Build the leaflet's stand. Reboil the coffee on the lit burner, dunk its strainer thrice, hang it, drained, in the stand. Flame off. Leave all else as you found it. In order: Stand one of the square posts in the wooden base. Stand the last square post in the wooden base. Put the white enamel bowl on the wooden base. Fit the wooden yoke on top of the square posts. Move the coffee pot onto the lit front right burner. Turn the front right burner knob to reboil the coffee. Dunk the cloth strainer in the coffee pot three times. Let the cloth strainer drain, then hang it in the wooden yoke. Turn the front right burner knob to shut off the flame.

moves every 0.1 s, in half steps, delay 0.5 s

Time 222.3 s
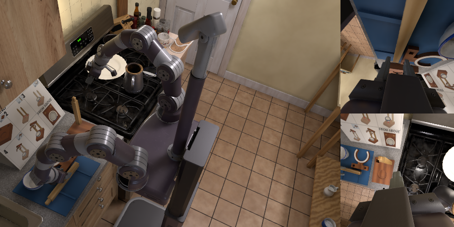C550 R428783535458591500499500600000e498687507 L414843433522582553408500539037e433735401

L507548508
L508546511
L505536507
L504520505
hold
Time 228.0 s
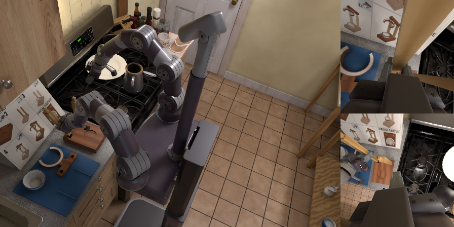C550 R428783535458591500499500600000e498686507 L395829494443574535528478593027e453727448

L497506496
L494502494
L492498493
L500496496497500510500
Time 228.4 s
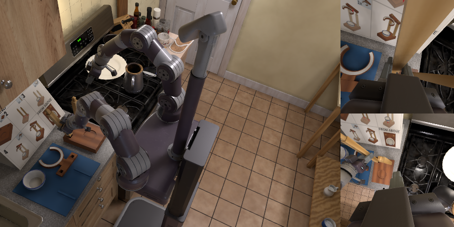C550 R428783535458591500499500600000e498686507 L397831494443574535529479593027e454729448

L512496500492500523500
L521496503488500530500
L525498505486500533500
L525500505489500533500
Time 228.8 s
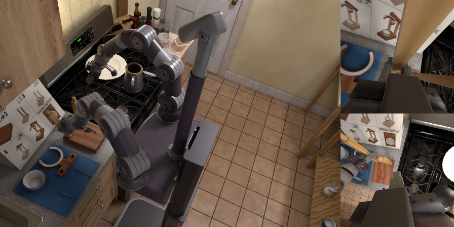C550 R428783535458591500499500600000e498686507 L396832494443574535529478593027e453730448

L522504505490500526500
L517508502494500515500
L510512499
L504512497
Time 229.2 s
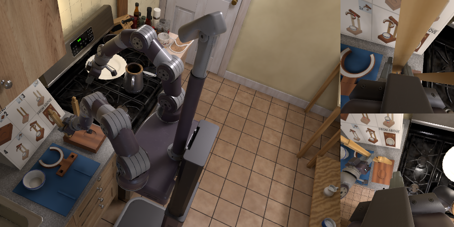C550 R428783535458591500499500600000e498686507 L398832495432566531532489594027e458733453

hold
hold
hold
L507514499
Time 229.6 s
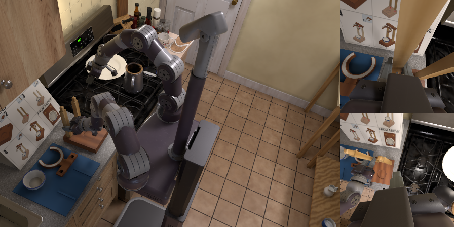C550 R429783535458591500499500600000e498686507 L402832496421556527532500595027e462737457

L510516499
L509516496
L504514493499498497500
L500516491
L498516492
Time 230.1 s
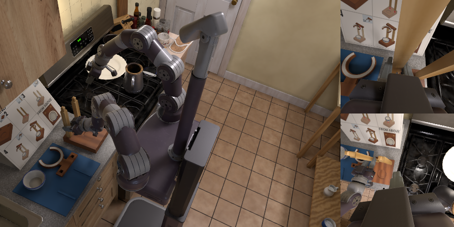C550 R428783535458591500499500600000e498687507 L402832496421555527532500595027e463738457

L497518494
L497520496
hold
L497516496
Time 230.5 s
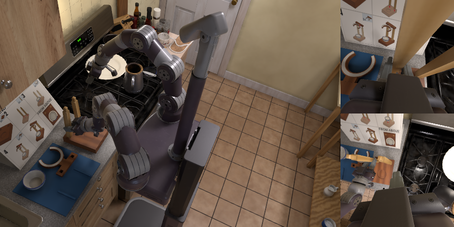C550 R429783535458591500499500600000e498687507 L403832496421555527532500595027e463738458

hold
hold
L497522496500502496500
L496530498
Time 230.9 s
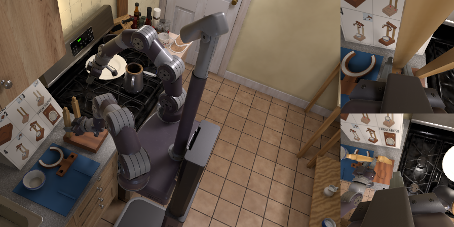C550 R429783535458591500499500600000e498687507 L403833496421555527532500595027e463739458

L496534495498502495500
L496534495499500493500
L498534495501500494500
L498532495
L498530495501500494500
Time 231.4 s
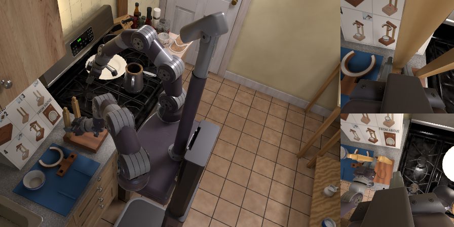C550 R429783535458591500499500600000e498687507 L403834496421555527532500595027e463739458

L498526495
L498524495
L499522493498500495500
hold
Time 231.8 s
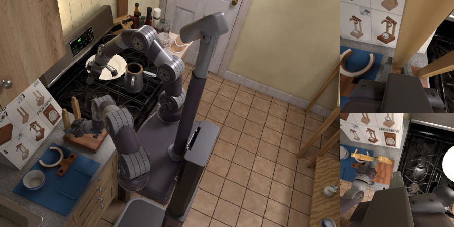C550 R429783535458591500499500600000e498687507 L402838496422556528532499595027e462743458

hold
hold
L498510492501500489500
L494502490503500486517
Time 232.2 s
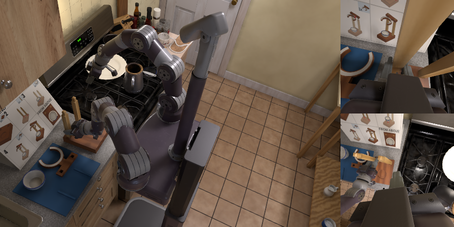C550 R429783535458591500499500600000e498687507 L402840496422556528532497595027e461745458

L493498492
hold
hold
hold
hold
